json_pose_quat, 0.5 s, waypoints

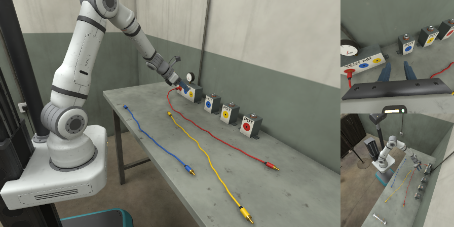R 595 300 128, 77 -3 -63, -5 -100 0, 36. Base. Camera 242 -630 494, 25 85 -47, 97 -26 5
{"arm": {"position": [0.595, 0.300, 0.128], "rotation": [0.009, 0.904, -0.021, 0.427], "gripper": 0.036}, "base": [0.000, 0.000, 0.000]}

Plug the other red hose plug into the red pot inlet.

{"arm": {"position": [0.627, 0.113, 0.131], "rotation": [0.095, 0.881, -0.199, 0.420]}}
